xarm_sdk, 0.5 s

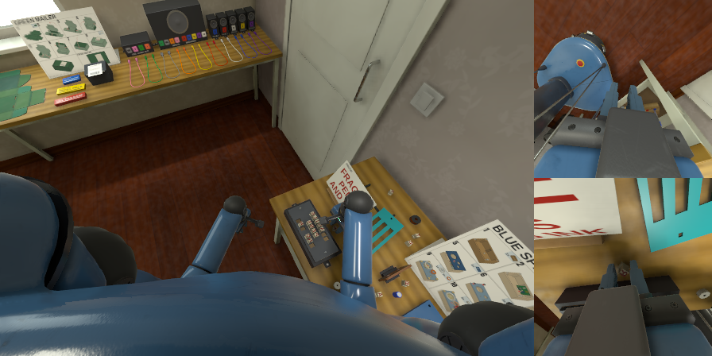R 395 -210 788, 0 0 -100, -81 -59 0, 26. L 356 167 698, 0 0 -100, 93 -36 0, 20. Base. Camera 97 12 1586, 50 9 -86, 17 -98 0
right.set_servo_cartesian([394.6, -210.4, 787.7, -179.9, 0.0, -54.2])
right.set_gripper_position(236)
left.set_servo_cartesian([355.6, 166.8, 697.7, 179.9, -0.2, 69.2])
left.set_gripper_position(182)
base.move(0.0, 0.0, 0.0)

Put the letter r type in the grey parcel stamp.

right.set_servo_cartesian([394.2, -207.7, 813.9, -179.9, 0.0, -69.8])
base.move(0.0, -0.1, 0.0)
